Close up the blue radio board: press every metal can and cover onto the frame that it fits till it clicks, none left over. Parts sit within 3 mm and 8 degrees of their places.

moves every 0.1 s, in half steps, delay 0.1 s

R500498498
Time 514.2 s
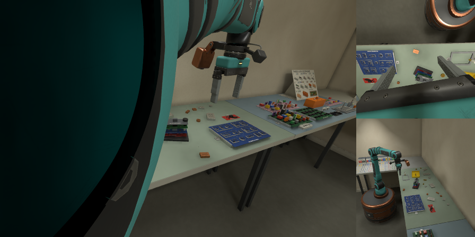C526 R543540376500600500423500437110

B499497500
B498489500
B495477500
R502498498 B493466500
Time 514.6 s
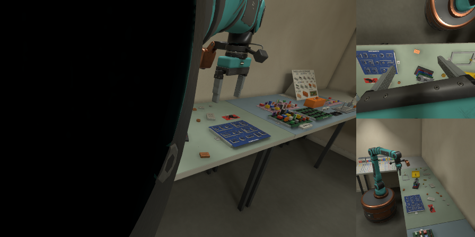C526 R547540378500600500423500437110

B491456501
B489448501
B487441501
B486437500
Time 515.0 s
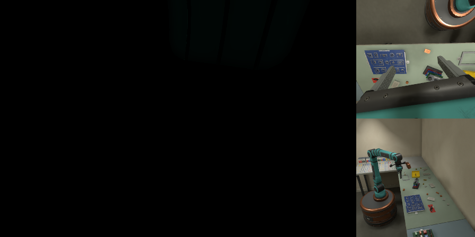C526 R563540387500600500423500436110

B486435500
B487436501
B487438501
B487441500
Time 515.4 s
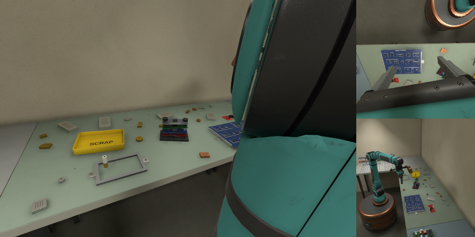C526 R589540400500600500423500436110

B489447500
B491455500
B493465500
B494476501
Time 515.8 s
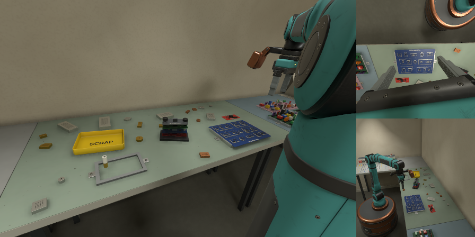C526 R608540411500600500423500436110

B497487501
hold
hold
hold
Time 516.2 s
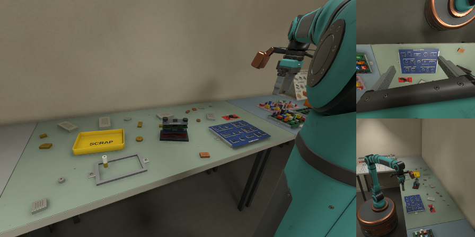C526 R612540413500600500423500436110

hold
hold
hold
hold
R491504493500496500460
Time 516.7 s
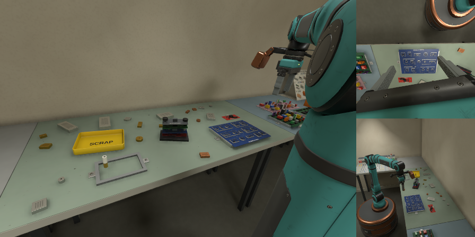C526 R612540413500600500423500436110

R475516487500490500460
R438542475500476500460
R399570461500460500460
R365594448500448500467
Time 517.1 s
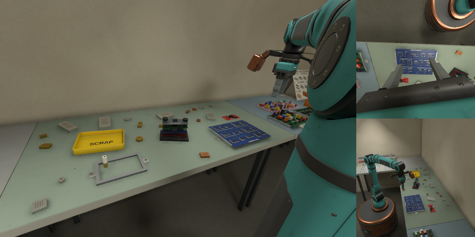C526 R607544411500600500428500430070

R345610440502438500500
R336618437502434502500
R332622434500432502500
R330624434500432502500
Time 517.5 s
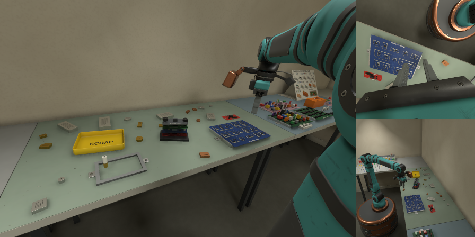C526 R582562402501600500456500410037

R330624434500432502500
R330624434500434502500
R338622437500436502500
R363616447500446502500
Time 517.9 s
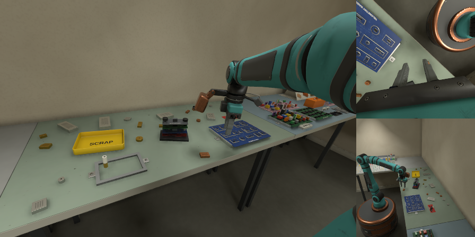C526 R551585391501600500496500400037

R396606459500458504500
R436580473500474504500
R467552487
R486526495
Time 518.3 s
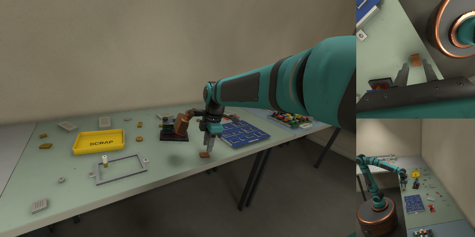C526 R538600386501600500515499401037

hold
hold
hold
hold
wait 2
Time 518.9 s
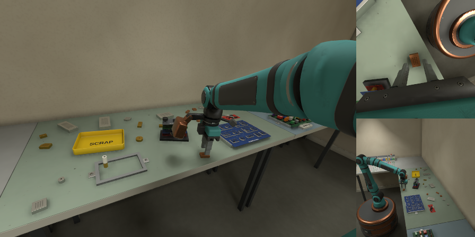C526 R537601386500600499515500401037

R502496496
hold
hold
R500496498
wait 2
R500508500
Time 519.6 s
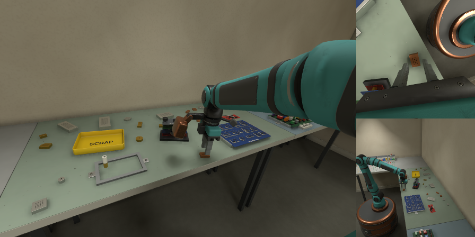C526 R537601386500600499515500401037

R502516500
R502526502
R502528500
R500524500
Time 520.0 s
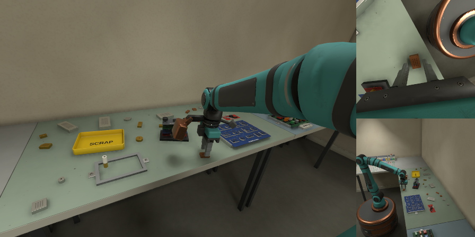C526 R538603386500600499515500401037

R500516498
R500508498
hold
hold
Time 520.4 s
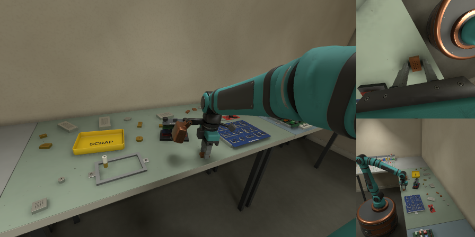C526 R538606386500600500515500401037

R500498498500500500463
hold
hold
hold
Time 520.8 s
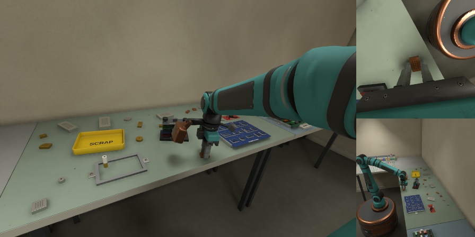C526 R538607386500600499515499401024

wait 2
R500488500
R502474500
R510450503502504500500
R523432510502510500500
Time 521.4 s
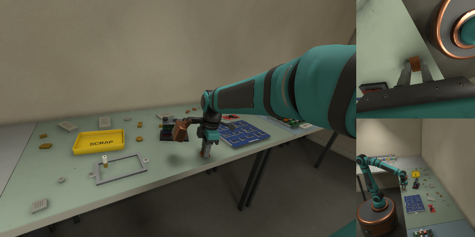C526 R538603386500600500515500401024

R555438530500526500500
R587454551500540500500
R619476571500554498500
R638488581500564498500
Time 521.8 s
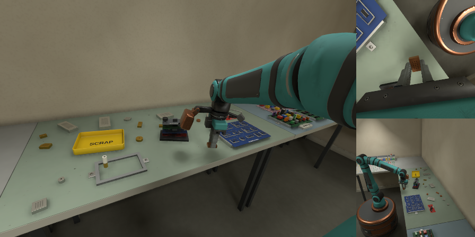C526 R549595393499600500496500400024

R650494586500568498500
R654498588500570498500
R656500589500570498500
R656500589500570498500
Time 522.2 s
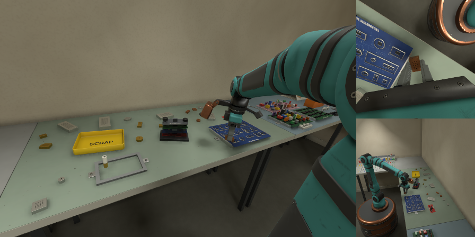C526 R570594406499600499463499407024

R656500589500572498500
R654498588500572496500
R650498586500570496500
R642500581500564496500
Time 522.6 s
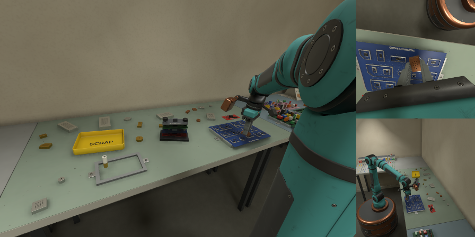C526 R598595422499600499427499432024

R616506566502552498500
R584512547502538498500
R547514527502522498500
R523514510
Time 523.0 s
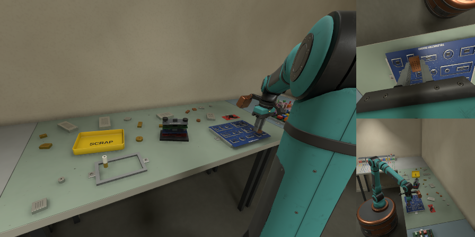C526 R613596430499600500413499451024

R508510503
hold
hold
hold
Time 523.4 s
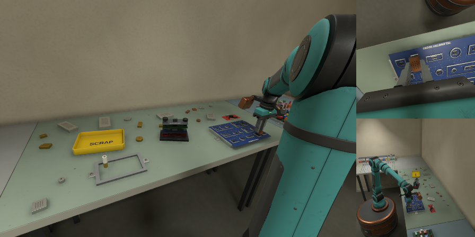C526 R615598431500600500412500453024

hold
R498504498
R498512498500502500500
R498516498
R498518498
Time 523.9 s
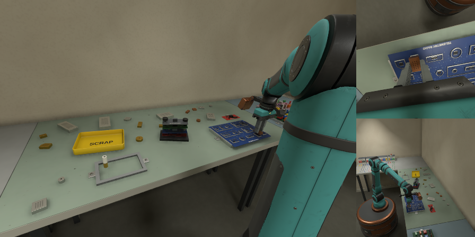C526 R614600432500600500411500454024

R500518498
R500518498
R500522498
R500526498
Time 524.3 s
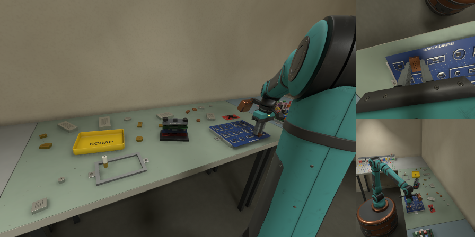C526 R614603431500600500411500454024

R498524498
R498522498
R498512498
R498502498
R498500498
hold
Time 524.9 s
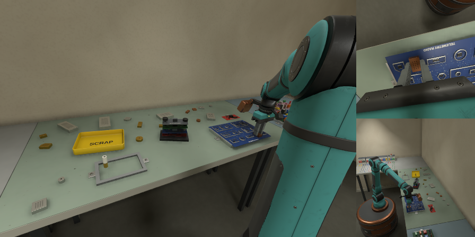C526 R614603431500600500411500454024

hold
hold
R500496498500500500500
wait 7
R500496498500500500510
R500496498500500500506
hold
hold
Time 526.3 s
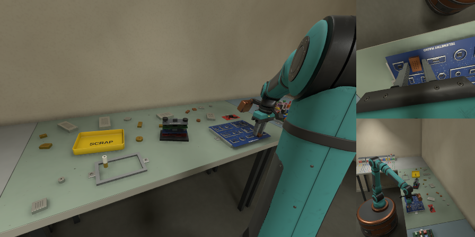C526 R614602432500600500411500454030

hold
R498488498
R496476498
R488462503500506500500
R471456511500518500507
